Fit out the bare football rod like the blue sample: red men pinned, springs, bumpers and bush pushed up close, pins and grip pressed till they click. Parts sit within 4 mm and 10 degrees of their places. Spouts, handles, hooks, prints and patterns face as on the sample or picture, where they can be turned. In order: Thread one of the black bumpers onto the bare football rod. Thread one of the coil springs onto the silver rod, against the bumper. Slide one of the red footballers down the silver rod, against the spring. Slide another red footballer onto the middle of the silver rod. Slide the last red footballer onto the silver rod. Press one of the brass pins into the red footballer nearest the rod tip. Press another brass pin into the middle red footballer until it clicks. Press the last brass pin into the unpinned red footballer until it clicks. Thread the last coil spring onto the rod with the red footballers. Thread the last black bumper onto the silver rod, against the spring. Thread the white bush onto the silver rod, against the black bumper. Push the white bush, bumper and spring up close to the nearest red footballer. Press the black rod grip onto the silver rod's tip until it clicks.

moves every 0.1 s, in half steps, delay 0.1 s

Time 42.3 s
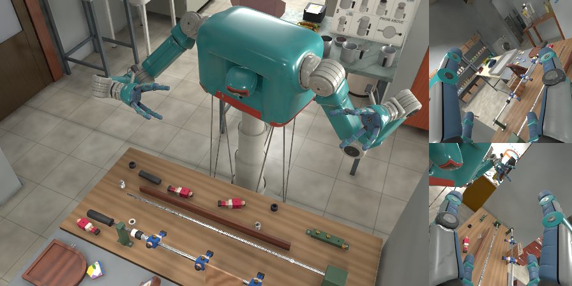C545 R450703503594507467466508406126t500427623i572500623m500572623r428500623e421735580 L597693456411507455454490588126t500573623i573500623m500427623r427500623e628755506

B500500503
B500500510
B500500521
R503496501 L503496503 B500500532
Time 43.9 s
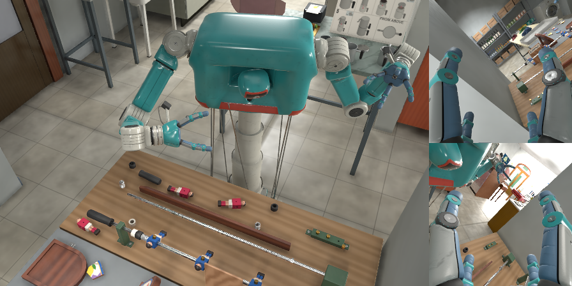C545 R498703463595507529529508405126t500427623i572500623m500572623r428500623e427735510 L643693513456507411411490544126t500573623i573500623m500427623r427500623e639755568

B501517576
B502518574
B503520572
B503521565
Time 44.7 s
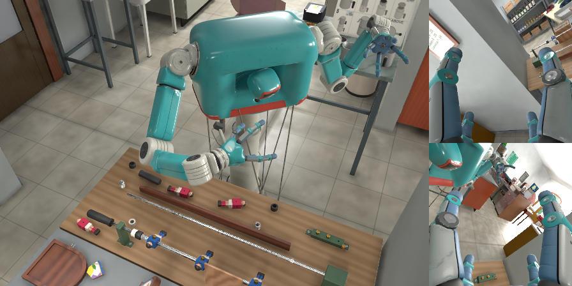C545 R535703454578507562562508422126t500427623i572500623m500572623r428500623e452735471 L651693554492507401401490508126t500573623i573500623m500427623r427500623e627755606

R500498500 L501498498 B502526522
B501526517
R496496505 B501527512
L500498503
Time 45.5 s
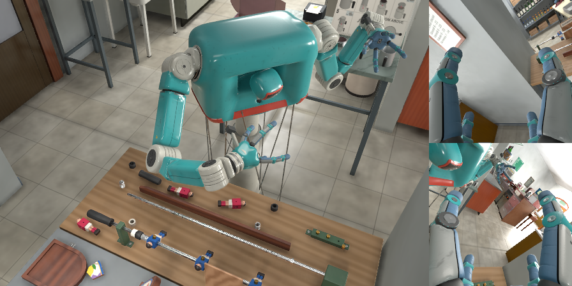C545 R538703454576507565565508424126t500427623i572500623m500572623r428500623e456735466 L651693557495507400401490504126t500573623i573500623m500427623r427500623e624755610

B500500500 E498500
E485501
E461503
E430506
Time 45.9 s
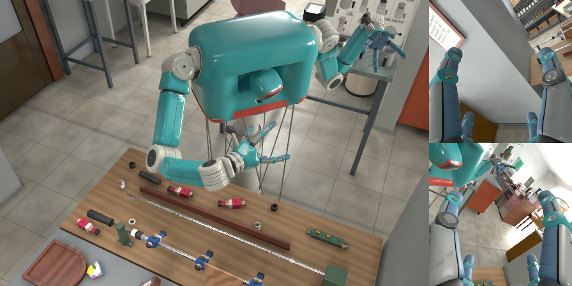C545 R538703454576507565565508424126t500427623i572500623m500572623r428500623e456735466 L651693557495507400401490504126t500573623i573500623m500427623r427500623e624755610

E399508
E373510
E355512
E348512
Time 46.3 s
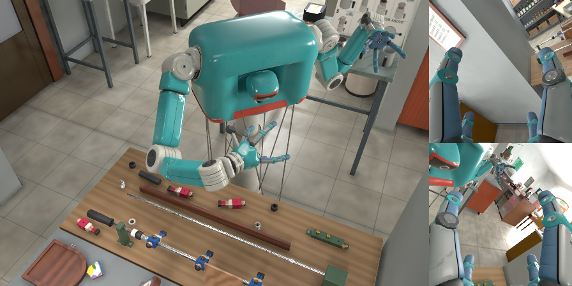C545 R538703454576507565565508424126t500427623i572500623m500572623r428500623e456735466 L651693557495507400401490504126t500573623i573500623m500427623r427500623e624755610

E350512
E363511
E385509
E414507
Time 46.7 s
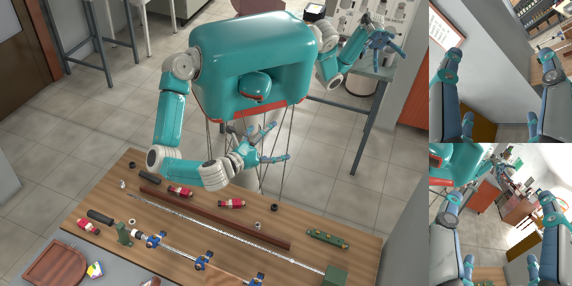C545 R538703454576507565565508424126t500427623i572500623m500572623r428500623e456735466 L651693557495507400401490504126t500573623i573500623m500427623r427500623e624755610

E448504
hold
hold
hold
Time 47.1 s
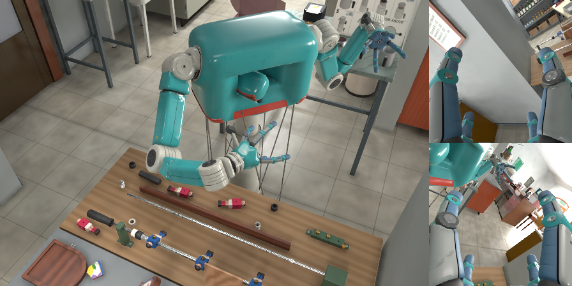C545 R538703454576507565565508424126t500427623i572500623m500572623r428500623e456735466 L651693557495507400401490504126t500573623i573500623m500427623r427500623e624755610

hold
hold
hold
Rt500503500i497500500m500497500r503500500 L500504497507500499500
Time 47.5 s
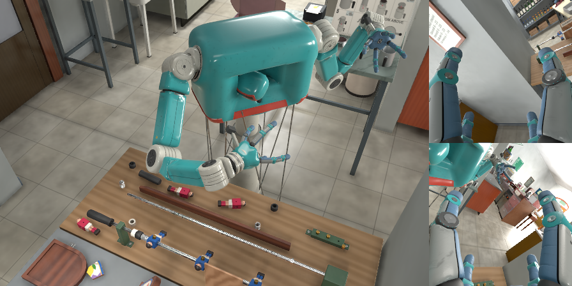C545 R538703454576507565565508424126t500427623i572500623m500572623r428500623e456735466 L651693557495507400401490504126t500573623i573500623m500427623r427500623e624755610

Rt500512500i489500500m500489500r511500500 L501514492516502497500
Ri488500500m500488500r512500500 L502526480530506496500
Rt500510499i489500499m500489499r511500499 L503538472543508496500
Rt500507499i490500499m500490499r510500499 L505546468552508494500
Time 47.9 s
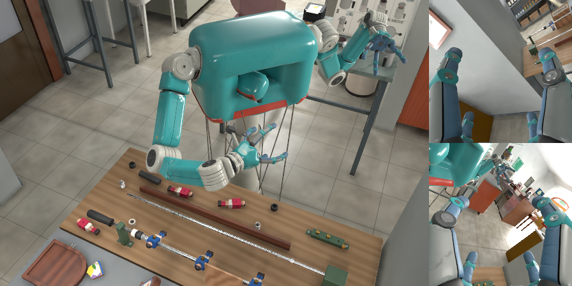C545 R538703454576507565565508424105t500440623i559500623m500559623r441500623e456735466 L652701552491533406401492507126t500573623i573500623m500427623r427500623e629750615

Rt500506500i489500500m500489500r511500500 L504550466555510494500e548432559
Rt500505500i488500500m500488500r512500500 L504552463556514496500e557420557
Rt500505500i488500500m500488500r512500500 L504554463557514498500e568408543
Rt500507500i488500500m500488500r512500500 L505552462557514498500e577398525
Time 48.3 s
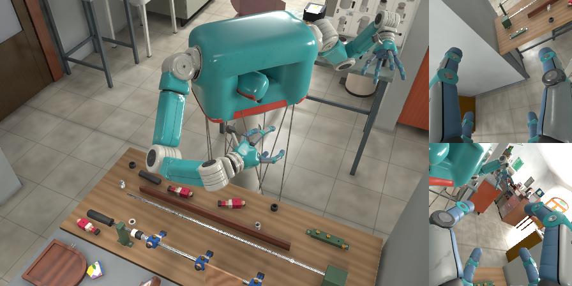C545 R538703454576507565565508424088t500446623i548500623m500548623r452500623e456735466 L653712545485566426401491512126t500573623i573500623m500427623r427500623e642733625

Rt500508500i488500500m500488500r512500500 L504554463556516499500e581402499
Rt500509500i488500500m500488500r512500500 L501556466553518498500
Rt500509500i488500500m500488500r512500500 L500558472550516501500
Rt500510500i495500500m500495500r505500500 L498562481545516502500
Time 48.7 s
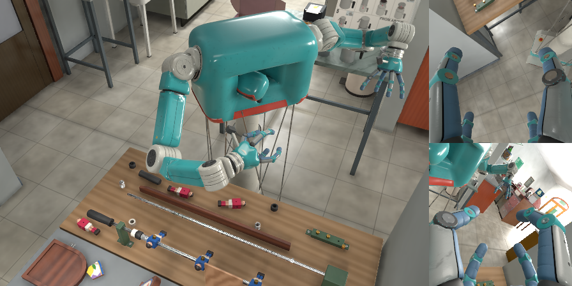C545 R538703454576507565564508424065t500456623i534500623m500534623r466500623e456735466 L653725538478589461403484520126t500573623i573500623m500427623r427500623e659714621

Rt500512500i495500500m500495500r505500500 L494566489541516500500
Rt500512500i497500500m500497500r503500500 L489572499538514500500
Rt500503499i492500498m500492498r508500498 L484576505534514501500
Rt500511497i479500493m500479493r521500493 L481582515528514500500
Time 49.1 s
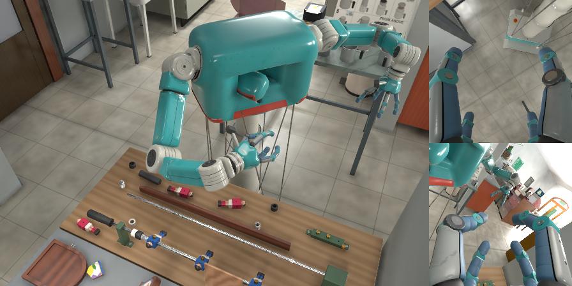C545 R538703453576507565564508424046t500468623i527500622m500527622r473500622e456735466 L651744538474597495406476525126t500573623i573500623m500427623r427500623e667705613

Rt500503499i496500499m500496499r504500499 L479586525524512501500
Rt500512497i489500496m500489496r511500496 L474590534520510499500
Rt500498502i511500504m500511504r489500504 L470594542516510500500
L465598552512510498500
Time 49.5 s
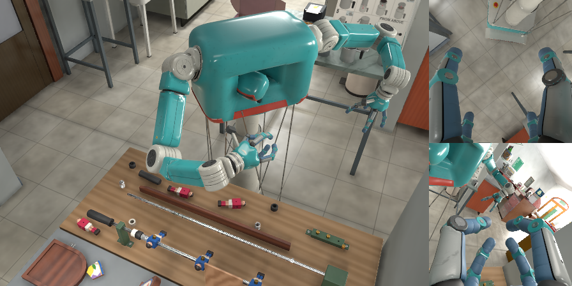C545 R538703453576507565564508424029t500476621i519500620m500519620r481500620e456735466 L646763545474596510408472528126t500573623i573500623m500427623r427500623e667708611

L463600559509510498500
Ri505500501m500505501r495500501 L462604564506510498500
L460606565503508497500
L459606567503508497500
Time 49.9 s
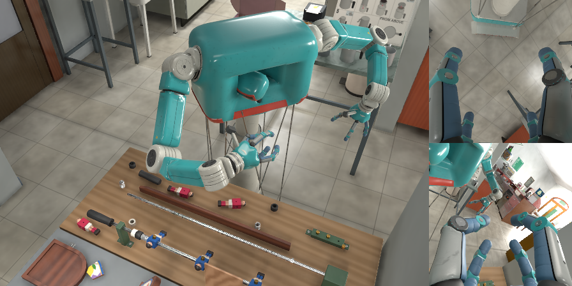C545 R538703454576507565565508424044t500471623i529500623m500529623r471500623e456735466 L637789561477596518410472534126t500573623i573500623m500427623r427500623e660716618

L460606568505508496500
L460606568505508496500
L459606567503508497500e449546526
L459608567503508497500e446548523
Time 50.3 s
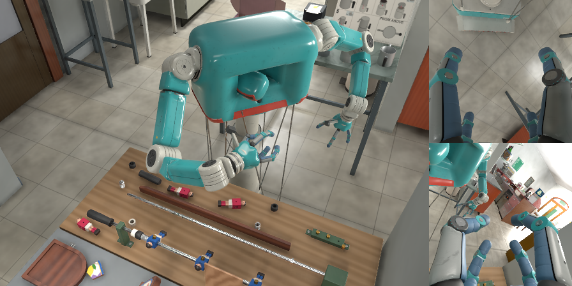C545 R538703454576507565565508424044t500471623i529500623m500529623r471500623e456735466 L628814576481595523412473538126t500573623i573500623m500427623r427500623e650725625

L460608565505508496500e447546514
L462606567505508496500e448546509
L462606567505510496500e448546503
L459606567505510496500e448548496
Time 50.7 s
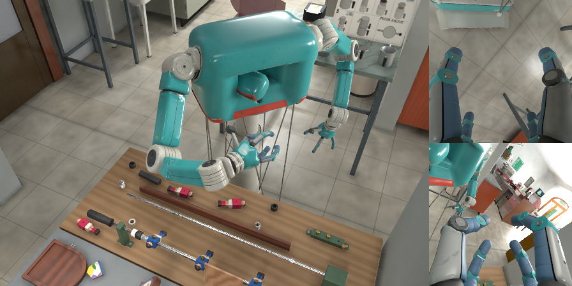C545 R538703454576507565565508424044t500471623i529500623m500529623r471500623e456735466 L620838591485595528414473543126t500573623i573500623m500427623r427500623e639735627

L460606565504508499500e447548489
L464600560504506499500e448548483
L469588554503506497500e451544478
L476564540503506497500
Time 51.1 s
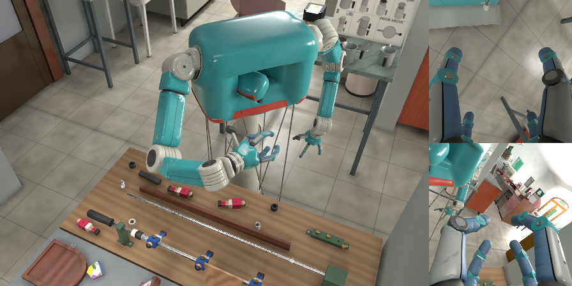C545 R538703454576507565565508424044t500471623i529500623m500529623r471500623e456735466 L612859605487594532416473547126t500573623i573500623m500427623r427500623e628746623

L486538527
L496516511
L498502504
hold
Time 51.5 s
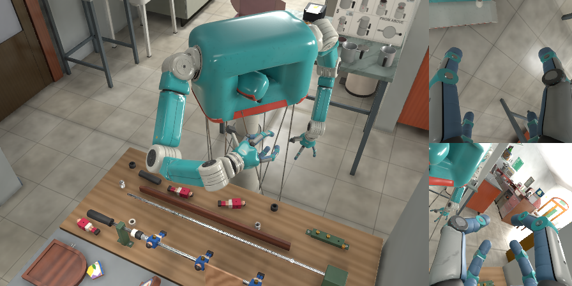C545 R538703454576507565565508424044t500471623i529500623m500529623r471500623e456735466 L611863607488594533416473547126t500573623i573500623m500427623r427500623e625748621

hold
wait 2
L501496502
R498496501
hold
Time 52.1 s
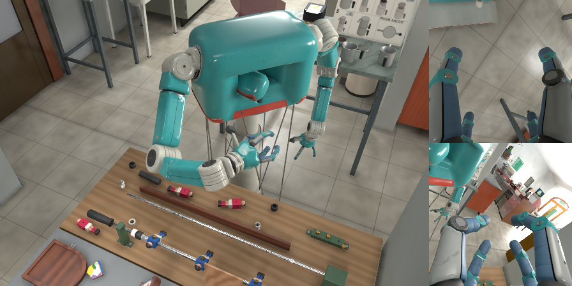C545 R538703454576507565565508424044t500471623i529500623m500529623r471500623e456735466 L611863607488594533416473547126t500573623i573500623m500427623r427500623e625748621

hold
hold
hold
R502500499498502501500
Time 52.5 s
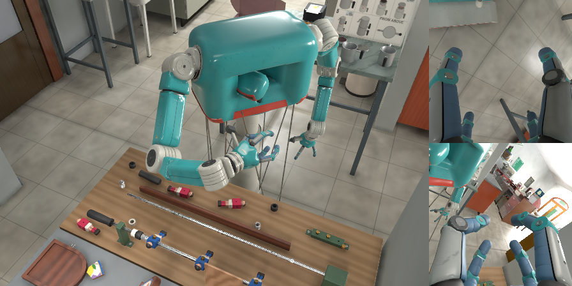C545 R538703454576507565565508424044t500471623i529500623m500529623r471500623e456735466 L611863607488594533416473547126t500573623i573500623m500427623r427500623e625748621

R503502497494504502500
R505506493493508503500
R507510489488512504500
R507514484484514505500
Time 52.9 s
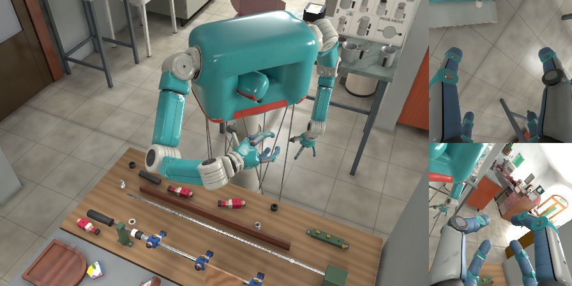C545 R539705452579513560560505420044t500471623i529500623m500529623r471500623e455735466 L611863607488594533416473547126t500573623i573500623m500427623r427500623e625748621

R508518478481518508500
R507520474476520509500
R505520468471522508500e473486496
R503520462466526509500e469484497
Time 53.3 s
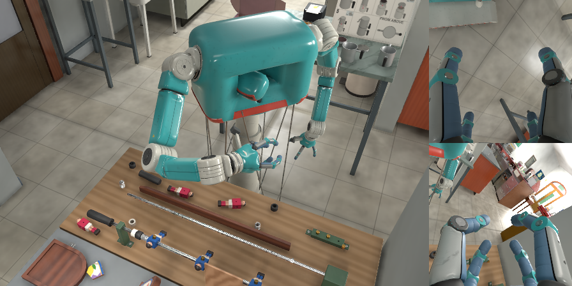C545 R541709447585525547549495413044t500471623i529500623m500529623r471500623e451733465 L611863607488594533416473547126t500573623i573500623m500427623r427500623e625748621

R500520456462526510500e470484498
R497520451459526510500e470484498
R493518447455528511500e466482499
R486516442453530512500e464480501
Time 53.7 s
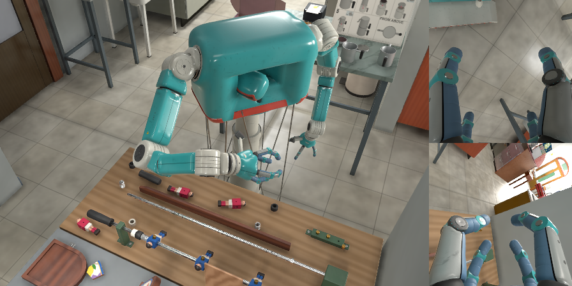C545 R540715434589543514530468410044t500471623i529500623m500529623r471500623e444729465 L611863607488594532416473547126t500573623i573500623m500427623r427500623e625748621

R481514438453530512500e463478502
R477512436452530513500e463476502
R471506436449528513500e461474503
R468496438446526513500e460472504
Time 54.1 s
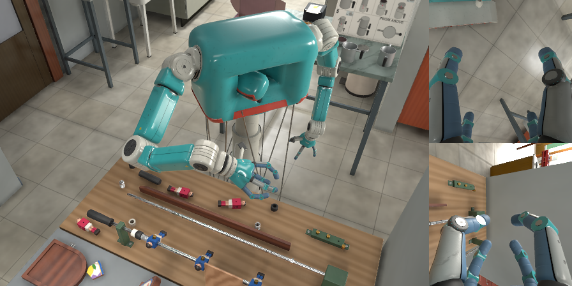C545 R536718421584550481517442420044t500471623i529500623m500529623r471500623e436723465 L611863607488594533416473547126t500573623i573500623m500427623r427500623e625748621

R466486445443522512500e461470506
R464476452440518512500e459468507
R467468462436512510500e458464508
R471460477435506512500e459464510
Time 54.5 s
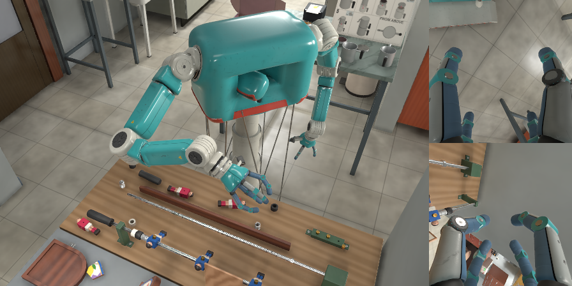C545 R528714408575542448513414450044t500471623i529500623m500529623r471500623e427716467 L611863607488594532416473547126t500573623i573500623m500427623r427500623e625748621

R475456492435500512500e462464513
R478462505438496512500e461462516
R479478515446492513500e458458518
R479500525456486512500e456454522
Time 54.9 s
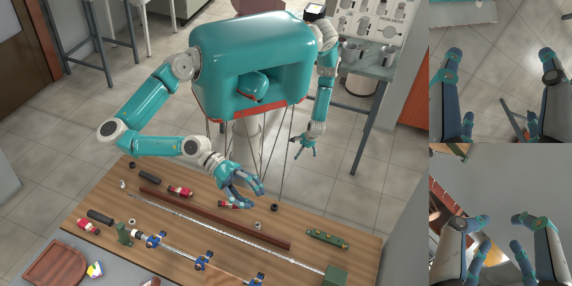C545 R523706407572519434522403496044t500471623i529500623m500529623r471500623e418707470 L611863607488594533416473547126t500573623i573500623m500427623r427500623e625748621

R478516536464480513500e459450526
R478530549473474517500e457448530
R475544559478470523500e464446529 L500498500
R472558567484468528500e465444530
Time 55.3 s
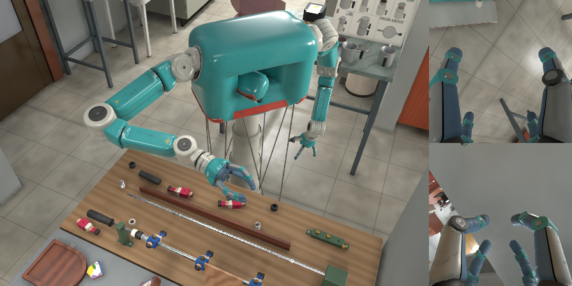C545 R519711416581513443532408524044t500471623i529500623m500529623r471500623e409696476 L611863607488594533416473547126t500573623i573500623m500427623r427500623e625748621

R461570573491466533500e468442534
R450580579499464537500e471446534
R439586583504466540500e475446536
R427590585508468545500e478442536
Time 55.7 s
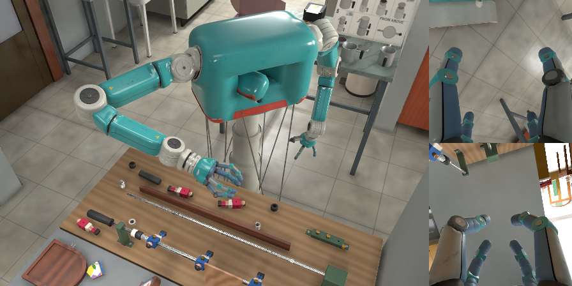C545 R510728433587533464546420539044t500471623i529500623m500529623r471500623e402684484 L611863607488594533416473547126t500573623i573500623m500427623r427500623e625748621

R411590584511472548500e483442537
R399586585515476550500e486446540
R389580582519480552500
R379570580518484555500
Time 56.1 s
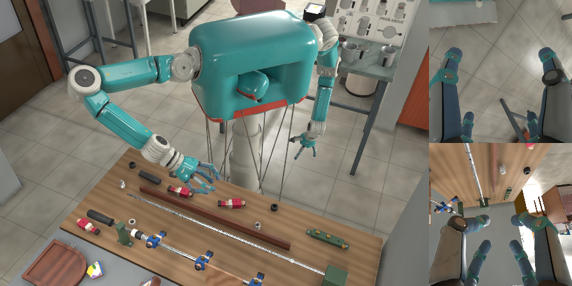C545 R489749452574565485564436543044t500471623i529500623m500529623r471500623e399672493 L611863607488594532416473547126t500573623i573500623m500427623r427500623e625748621

R375558575517486553500
R371548573517490553500
R370536569517494553500
R374522563516496551500
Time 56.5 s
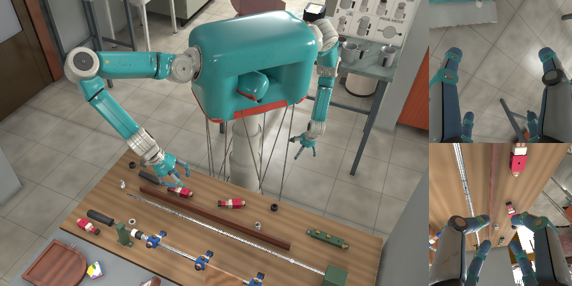C545 R461763469543590501582461541044t500471623i529500623m500529623r471500623e399661501 L611863607488594533416473547126t500573623i573500623m500427623r427500623e625748621

R380512558513498548500e504464533
R385504555511500545500e504470533
R394494547508500542500e504470530
R403488545507502541500e507472525
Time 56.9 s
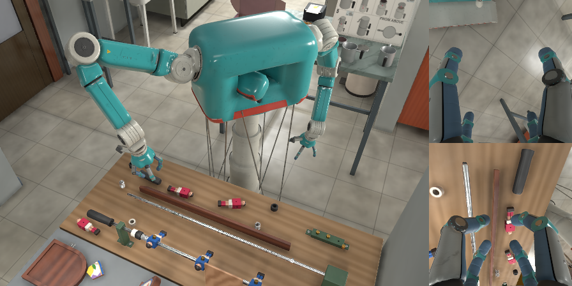C545 R431765483504599511592492539044t500471623i529500623m500529623r471500623e400653508 L611863607488594533416473547126t500573623i573500623m500427623r427500623e625748621

R413484539507502538500e508476522
R424482533506502533500e506480521
R434480530503502529500e507482518
R446480526502502524500e507482515
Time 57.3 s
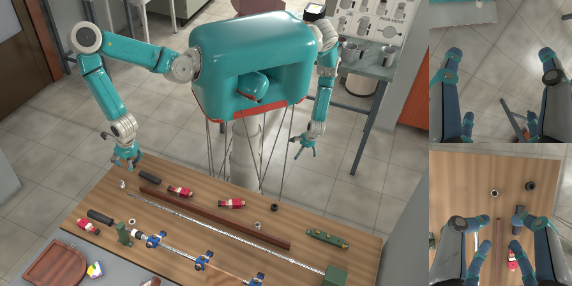C545 R412762491479597515592514537044t500471623i529500623m500529623r471500623e401648513 L611863607488594533416473547126t500573623i573500623m500427623r427500623e625748621

R455482521502502522500e504488512
R466486515501502517500
R475488510502500512500
R485492507501500507500
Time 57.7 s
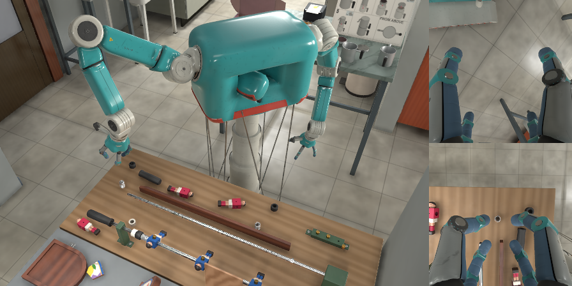C545 R405759494468593516590525536044t500471623i529500623m500529623r471500623e402645515 L611863607488594533416473547126t500573623i573500623m500427623r427500623e625748621

R493496503
hold
R500498500
hold
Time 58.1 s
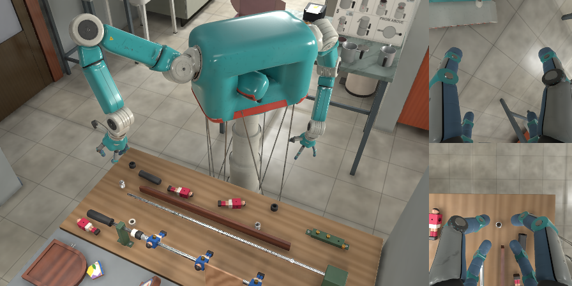C545 R403759495466593516589527536044t500471623i529500623m500529623r471500623e403645515 L611863607488594533416473547126t500573623i573500623m500427623r427500623e625748621

hold
R502506499500504500500
R503520497499512498500
R505546493499524498500
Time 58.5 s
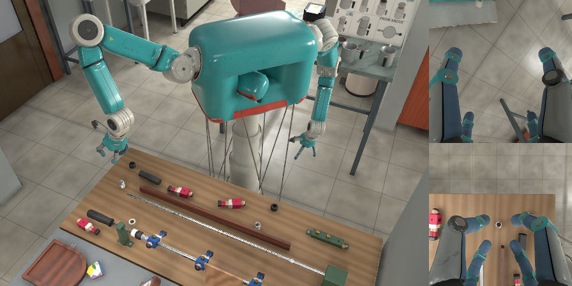C545 R404761495467593517591526532044t500471623i529500623m500529623r471500623e402647514 L611863607488594532416473547126t500573623i573500623m500427623r427500623e625748621

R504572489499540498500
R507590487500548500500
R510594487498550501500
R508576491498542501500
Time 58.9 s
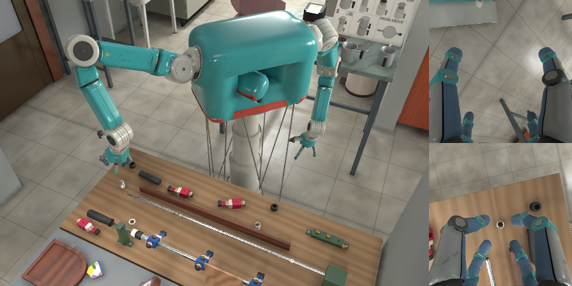C545 R405779492475593526597526500044t500471623i529500623m500529623r471500623e397664501 L611863607488594533416473547126t500573623i573500623m500427623r427500623e625748621

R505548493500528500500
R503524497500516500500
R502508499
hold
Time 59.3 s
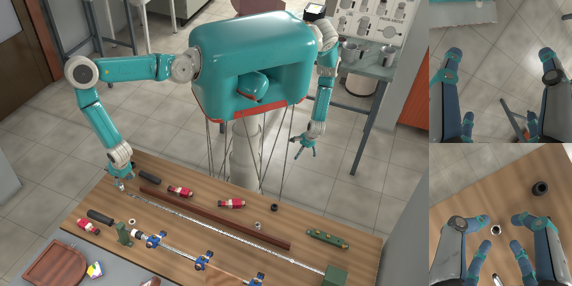C545 R406787492479593529596526486044t500471623i529500623m500529623r471500623e397671498 L611863607488594532416473547126t500573623i573500623m500427623r427500623e625748621

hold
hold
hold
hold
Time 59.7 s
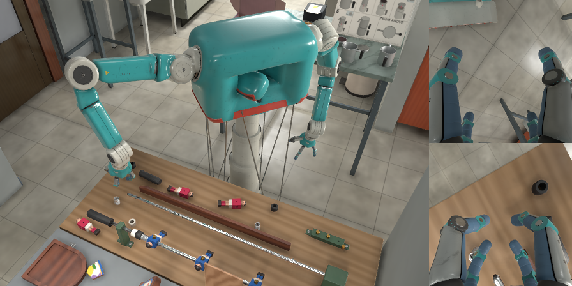C545 R406787492479593529596526486044t500471623i529500623m500529623r471500623e397671498 L611863607488594533416473547126t500573623i573500623m500427623r427500623e625748621

hold
R500496490500490500500
R499496480500478500500
R500498462499462498500
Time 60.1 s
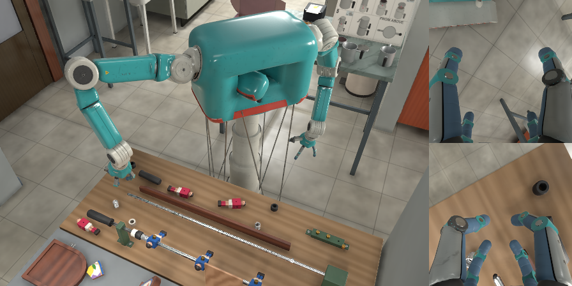C545 R406786489477593527596526494044t500471623i529500623m500529623r471500623e397671497 L611863607488594532416473547126t500573623i573500623m500427623r427500623e625748621

R498500447499448498500
R496506444500444500500
R494512454500450503500
R488528476500470503500
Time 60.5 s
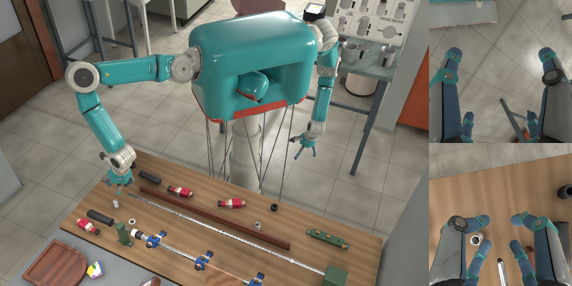C545 R405788479469593518593526527044t500471623i529500623m500529623r471500623e397675495 L611863607488594532416473547126t500573623i573500623m500427623r427500623e625748621

R483540495501488502500
R484540505
R488532507
R491526508500500500500r493500503
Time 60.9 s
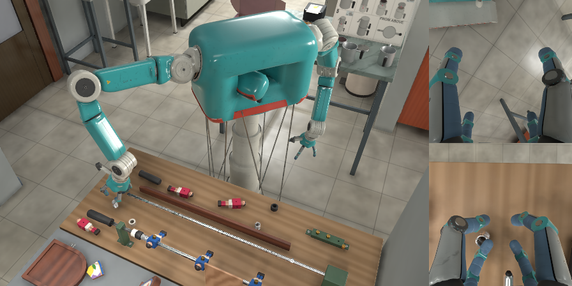C545 R402796478466593515589527536044t500471623i529500623m500529623r474500622e398681492 L611863607488594532416473547126t500573623i573500623m500427623r427500623e625748621

R494514502r497500501
R498504501r499500500
hold
hold
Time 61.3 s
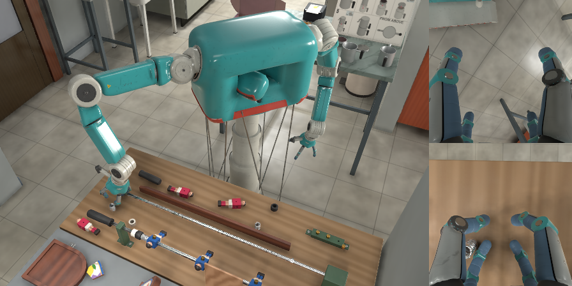C545 R401798478466593515589527536044t500471623i529500623m500529623r471500623e398683492 L611863607488594532416473547126t500573623i573500623m500427623r427500623e625748621

hold
R503486497
R507474497
R515458493
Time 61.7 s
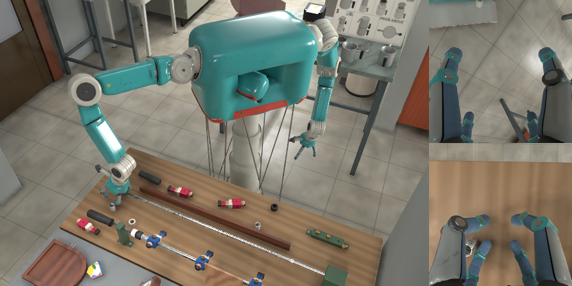C545 R402795478466593515589527536044t500471623i529500623m500529623r471500623e398681493 L611863607488594533416473547126t500573623i573500623m500427623r427500623e625748621

R518446491
R517452492
R512468496
R506484498
